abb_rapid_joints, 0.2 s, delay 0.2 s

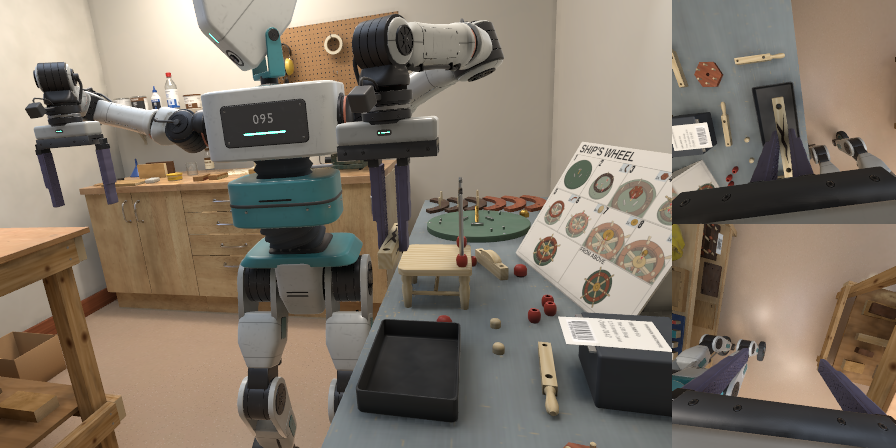R joints 27 106 -6 127 -65 98 -146, 284 -389 246, 0 0 -100, 0 -100 0, 128. L joints 117 44 -115 80 -71 88 25, 529 306 205, 0 0 -100, -10 -100 0, 17. Torso joints 364. Base. Camera 1120 351 392, -95 -20 -25, -18 98 -9
T_ROB_R: MoveAbsJ [27.5,106.1,-6.1,126.9,-65.0,98.4,-146.0], vmax, fine, tool0;
T_ROB_R: g_MoveTo 128.0;
T_ROB_L: MoveAbsJ [116.6,44.5,-114.6,79.9,-70.5,88.3,25.4], vmax, fine, tool0;
T_ROB_L: g_MoveTo 16.7;
Set_torso [364.1];
Set_base [0.0,0.0,0.0];

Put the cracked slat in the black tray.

T_ROB_R: MoveAbsJ [27.5,106.1,-6.1,126.9,-65.1,98.4,-146.0], vmax, fine, tool0;
T_ROB_L: MoveAbsJ [107.3,45.3,-118.8,78.6,-74.7,76.5,22.7], vmax, fine, tool0;
T_ROB_L: g_MoveTo 0.0;
